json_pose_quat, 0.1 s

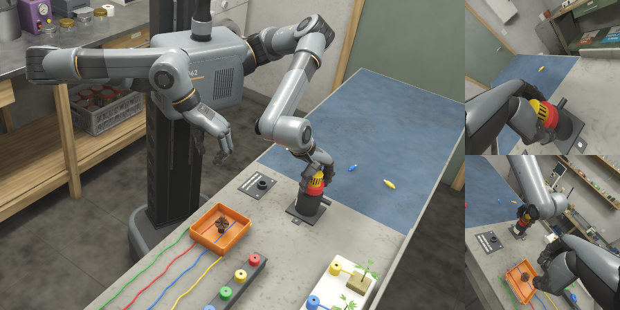R 495 -201 234, 0 0 -100, 71 70 0, 26, tips 17 26 124, 25 68 125, 6 68 124, -15 69 121. L 590 78 105, 0 0 -100, 6 -100 0, 55, tips 17 -12 124, 27 -83 125, 6 -83 125, -16 -80 121. Base. Camera 1234 -654 887, -65 46 -60, 51 86 10
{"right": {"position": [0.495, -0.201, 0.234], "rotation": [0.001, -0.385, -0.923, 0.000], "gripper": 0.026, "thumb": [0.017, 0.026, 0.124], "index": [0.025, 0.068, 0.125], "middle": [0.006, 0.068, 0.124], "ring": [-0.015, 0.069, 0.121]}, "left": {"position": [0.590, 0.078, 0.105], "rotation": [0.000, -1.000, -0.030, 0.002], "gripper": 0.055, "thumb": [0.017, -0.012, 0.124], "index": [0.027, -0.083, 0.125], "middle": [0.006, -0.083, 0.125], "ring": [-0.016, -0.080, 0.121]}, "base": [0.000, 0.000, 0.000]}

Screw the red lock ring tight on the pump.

{"right": {"position": [0.495, -0.200, 0.234], "ring": [-0.014, 0.069, 0.121]}, "left": {"position": [0.589, 0.079, 0.104], "rotation": [-0.002, -0.981, 0.196, 0.002], "gripper": 0.038, "thumb": [0.017, -0.024, 0.122], "index": [0.026, -0.076, 0.124], "middle": [0.006, -0.079, 0.124], "ring": [-0.016, -0.079, 0.121]}}
